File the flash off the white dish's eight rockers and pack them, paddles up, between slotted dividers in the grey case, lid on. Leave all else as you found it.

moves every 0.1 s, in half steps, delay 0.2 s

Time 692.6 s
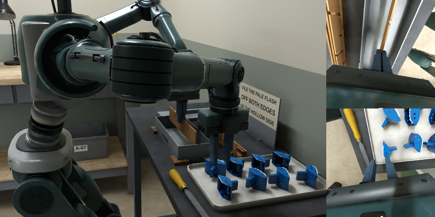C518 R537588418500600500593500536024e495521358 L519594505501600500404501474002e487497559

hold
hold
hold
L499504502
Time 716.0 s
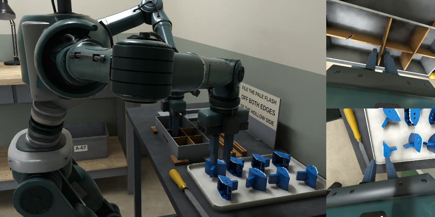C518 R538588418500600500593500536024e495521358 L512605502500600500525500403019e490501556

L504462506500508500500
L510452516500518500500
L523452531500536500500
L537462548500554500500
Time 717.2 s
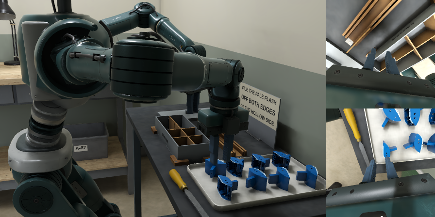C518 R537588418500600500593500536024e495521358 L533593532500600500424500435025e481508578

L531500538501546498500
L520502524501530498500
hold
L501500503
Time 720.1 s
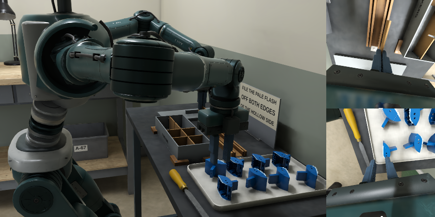C518 R538588418500600500593500536024e495521358 L540592545501600502402501482001e479510582

L460488462494582504500
L458498461494588504500
L458500458496590505500e500502500
L458500457496590505500e504500495
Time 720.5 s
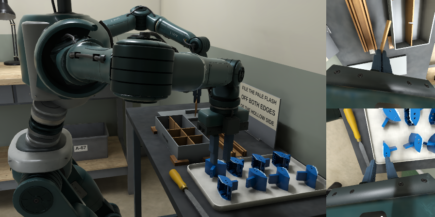C518 R538588418500600500593500536024e495521358 L533586538499600499405499532001e477509584

L460502457496588505500e508504493
L463504461497582505500e511506490
L469508466498568504500
L477512474498552504500
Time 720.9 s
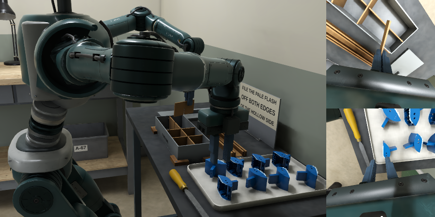C518 R538588418500600500593500536024e495521358 L525586529495600498443499582001e478510582

L485514484499532502500
L493512492499516502500
hold
hold
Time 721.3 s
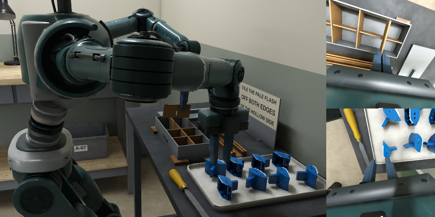C518 R538588418500600500593500536024e495521358 L520589524492600500473498596001e480512581

hold
L502502501501500498500
L503506499499500497500
L503508497497500497500
L503510499
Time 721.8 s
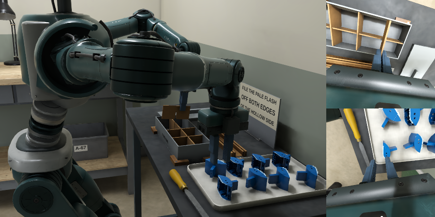C518 R538588418500600500593500536024e495521358 L520590524492600500474498597001e480512581

L502510501499500497500
L502510501502500496500
L502512501501500494500
L500514500502500492500
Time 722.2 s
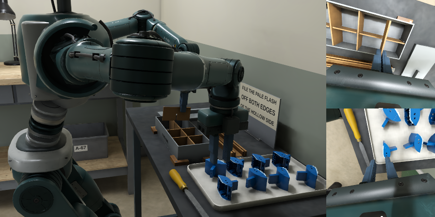C518 R537588418500600500593500536024e495521358 L521590523495600499474500597001e480512581

L500500500499500502500
hold
hold
hold
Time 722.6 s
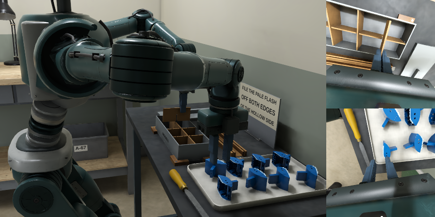C518 R537588418500600500593500536024e495521358 L521590523497600499474500597001e480512581

hold
hold
L500498500
L500496500
L502494501
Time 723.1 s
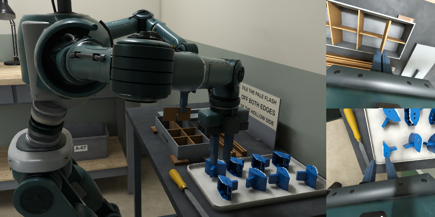C518 R538588418500600500593500536024e495521358 L521591523496600499474500597001e480512581

hold
L500498500
hold
hold
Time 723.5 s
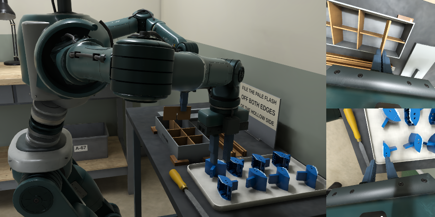C518 R538588418500600500593500536024e495521358 L521590523496600499474500597001e480512581

hold
L498500499
L494502499500500504500
L492506498
L495510497
L498510499
L500510500499500497500
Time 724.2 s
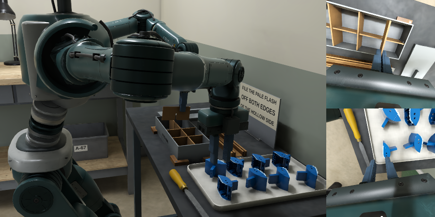C518 R538588418500600500593500536024e495521358 L520590523494600499474499597002e480512581

L500512500500500496500
L500514500501500494500
L502500501499500502500
L502500501
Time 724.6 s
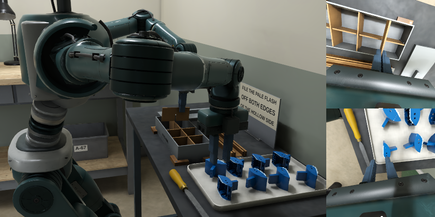C518 R537588418500600500593500536024e495521358 L520591523497600500474499597001e480512582

hold
hold
hold
hold
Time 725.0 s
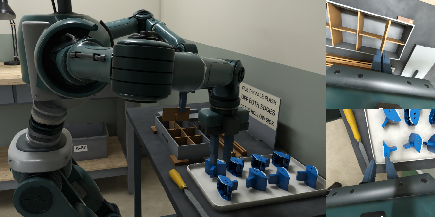C518 R538588418500600500593500536024e495521358 L520591523496600499474500597001e480512581

L498498499
hold
L500494500
hold
L502496501
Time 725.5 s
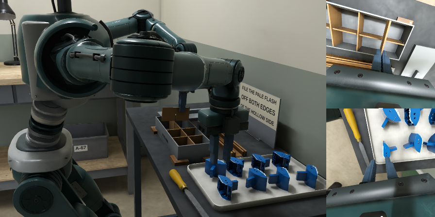C518 R538588418500600500593500536024e495521358 L520590523496600499474500597001e480512582

hold
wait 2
L500502500499500502500
L498504499498500504500
L496508498497500505500
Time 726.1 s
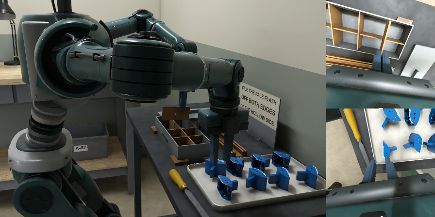C518 R538588418500600500593500536024e495521358 L520590523496600499474500597001e480512582

L498510499
L500510500500500500500
L502508501502500496500
L500506500503500493500
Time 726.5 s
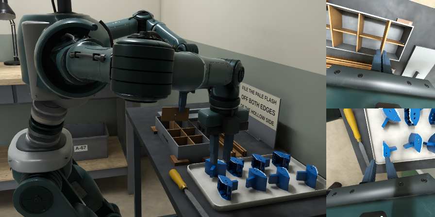C518 R538588418500600500593500536024e495521358 L520591523493600498474500597001e480513582

L500504500502500490500
L498504499502500492500
L497508501502500492500
L497510501
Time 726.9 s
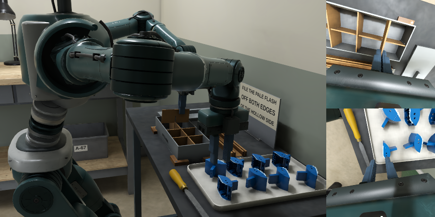C518 R537588418500600500593500536024e495521358 L519592523499600500474500597001e480513582

L498510499
L500512500
L500514500
L500514500
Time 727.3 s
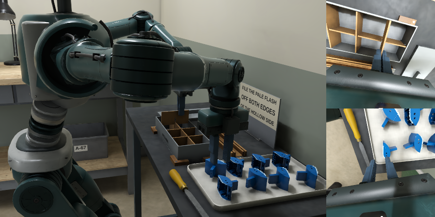C518 R537588418500600500593500536024e495521358 L519594523501600500474500597001e480514582

L500514500
L500514500
L500514500
L500512500
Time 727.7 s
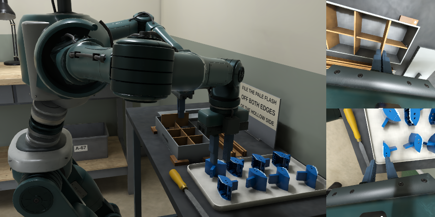C518 R538588418500600500593500536024e495521358 L519597523501600500474500597001e480515582

L500512500
L500514500
L500514500
L500514500
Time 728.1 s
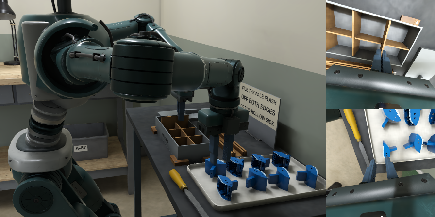C518 R537588418500600500593500536024e495521358 L519599523501600500474500597001e481516582

L500512500
L500512500
L500514500
L500514500
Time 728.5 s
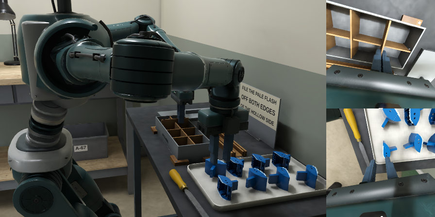C518 R538588418500600500593500536024e495521358 L519602523501600500474500597001e481518581

L500512500
L500512500
L500514500
L500512500
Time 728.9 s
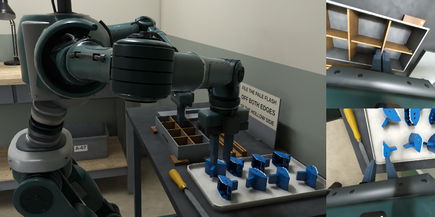C518 R538588418500600500593500536024e495521358 L519604523501600500474500597001e481519581

L500500500
hold
hold
hold
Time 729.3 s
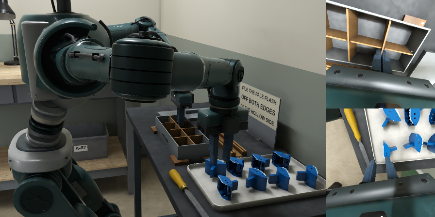C518 R538588418500600500593500536024e495521358 L519605523501600501474500597001e481519581

hold
hold
L500500500500500500518
hold
hold
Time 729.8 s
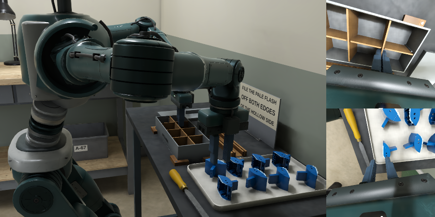C518 R538588418500600500593500536024e495521358 L519605523501600501474500597003e481519581

hold
hold
R495504502502500501500 L500494500
R486508507505500503500 L500484500
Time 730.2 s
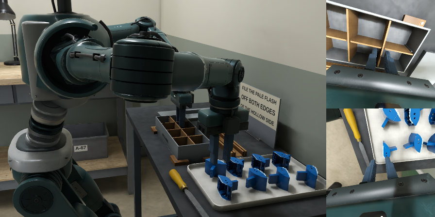C518 R538588418500600500593500536024e495521358 L519605523501600501474500597019e481519581

R473518512509500504500 L500470504500496500500
R460526519515500505500 L500458509500490500500
R449534525521500507500 L502454519500478500500
R438540529524500509500 L503456532500462500500
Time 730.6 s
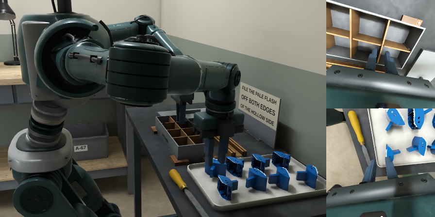C518 R532591421498600506593500536024e492523356 L519599524501600500471500596019e480516582

R438542529524500509500 L507466547500444500500
R444536525521502507512 L509478561499430502500
R460526519515502507500 L510488569499420502500e463488533
R474518514511500505500 L510492573500416500516
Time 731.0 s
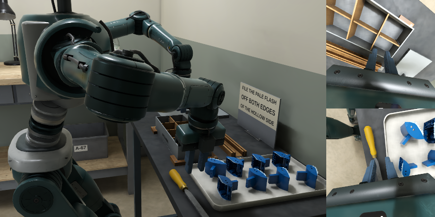C518 R520600426492597522593500536027e486527353 L520592533501600500438500579019e474513588

R486510507 L511494571500416500500
L510494573500414500500
L510494573500414500500
L510494573500414500500
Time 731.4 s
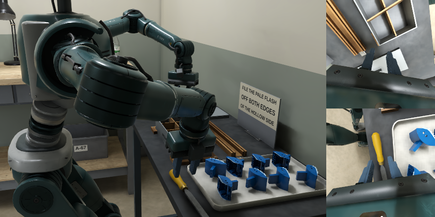C518 R517602428490596527593500536036e484528352 L522590548501600500404501529035e466512594

L510494573500416500500e469494519
L510494573500416500500e473494516
L511494571500416500500e476496513
L509496570500416500500
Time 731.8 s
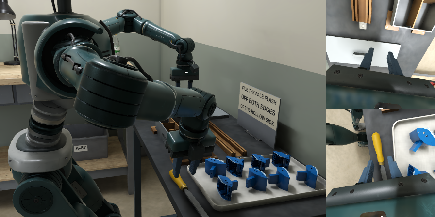C518 R517602428490596527593500536036e484528352 L524589564501600500405501468035e460512598

L510494564501424498500
L507494556501434498500
L505496542501450498500
L504498528500468500500
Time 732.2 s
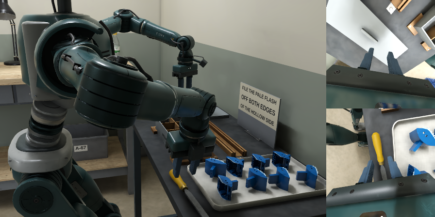C518 R517602428490596527593500536036e484528352 L526587578502600501437502422035e456512601

L504500515500484500500
L502500505
hold
hold
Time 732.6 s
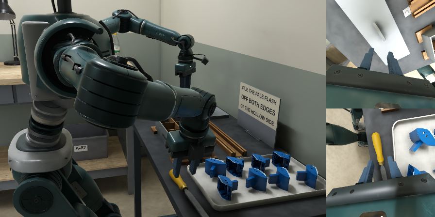C518 R517602428490596527593500536036e484528352 L526587582502600501450502413035e455512601

R498506504500500500494 L500500500500500500500
R496516505
R494528508498502499500
R493538510
R492538512498502499500
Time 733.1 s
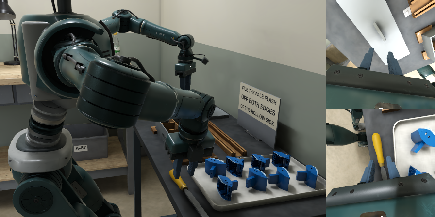C518 R516605429490596527594500535030e486528353 L526587582502600501450502413035e455512601

R495534511e520510509 Le500498500
R497524507
R498514504
R499504502500500500500
